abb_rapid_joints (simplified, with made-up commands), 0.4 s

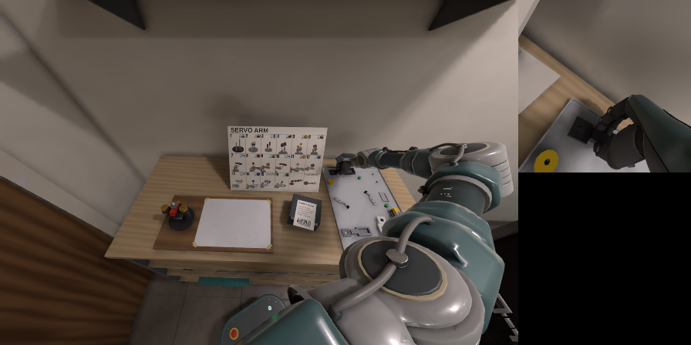R joints 56 82 -102 62 99 -11 15, 417 -676 37, 0 0 -100, 85 -52 0, 12, tips 15 32 124, 24 59 126, 6 60 125, -9 40 59, -21 40 54. Torso joints 784. Base. Head -29 50. Camera 119 -45 701, 56 -31 -77, -49 -87 0
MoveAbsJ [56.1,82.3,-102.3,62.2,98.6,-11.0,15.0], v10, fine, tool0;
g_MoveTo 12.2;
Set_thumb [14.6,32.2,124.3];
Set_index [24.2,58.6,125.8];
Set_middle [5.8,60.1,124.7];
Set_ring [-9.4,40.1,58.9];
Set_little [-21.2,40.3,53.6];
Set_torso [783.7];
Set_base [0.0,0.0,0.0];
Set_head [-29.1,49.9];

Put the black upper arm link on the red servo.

MoveAbsJ [59.9,87.2,-100.8,69.1,89.2,-15.1,21.2], v80, fine, tool0;
g_MoveTo 0.0;
Set_thumb [18.5,61.6,112.0];
Set_index [21.0,42.8,119.6];
Set_middle [5.3,48.4,118.7];
Set_ring [-10.4,41.8,56.6];
Set_little [-21.4,41.8,50.7];
Set_head [-29.0,50.0];
